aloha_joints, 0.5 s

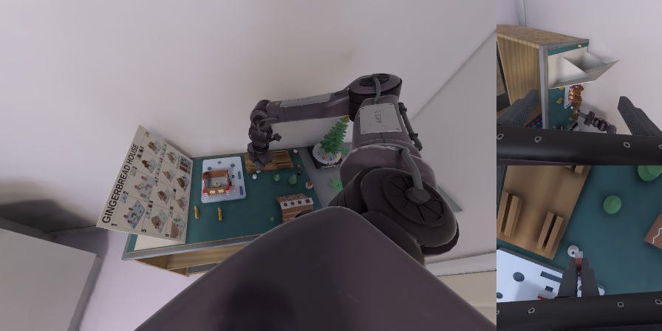R joints 92 65 -115 96 -66 -2 31, 447 -367 105, 0 0 -100, -100 1 0, 5. L joints 105 146 -86 122 -72 48 138, 261 439 365, 66 -56 -50, 45 -23 86, 110. Torso joints 857. Base. Head -38 52. Camera 111 -46 711, 49 -38 -79, -61 -79 0
[1.835, 2.541, -1.497, 2.134, -1.260, 0.834, 2.412, 1.00, 1.604, 1.135, -2.013, 1.680, -1.154, -0.028, 0.549, 0.04, 0.857, 0.000, 0.000, 0.000, -0.662, 0.908]

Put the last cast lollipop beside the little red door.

[1.834, 2.544, -1.505, 2.133, -1.258, 0.832, 2.405, 1.00, 1.638, 0.886, -2.057, 1.553, -1.139, 0.053, 0.024, 0.00, 0.859, 0.000, 0.000, 0.000, -0.661, 0.907]
